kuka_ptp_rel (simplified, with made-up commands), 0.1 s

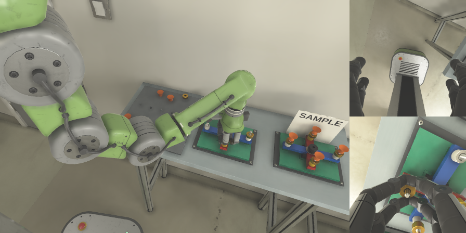R joints 52 2 32 75 128 137 62, 343 -541 73, 0 -1 -100, 97 24 0, 0, tips 19 -5 145, 18 1 145, -18 4 145, -18 -2 144. L joints -17 -34 83 65 117 151 -125, 416 94 168, 0 0 -100, 17 -98 0, 126, tips 18 74 147, 18 -74 147, -18 -74 147, -18 74 147. Torso joints 817. Base. Camera -157 -431 721, 67 10 -74, 15 -99 0

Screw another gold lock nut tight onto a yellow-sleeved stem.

R: PTP_REL {A1 -0.08, A2 0.86, A3 -1.58, A4 0.96, A5 -0.67, A6 0.77, A7 10.67}
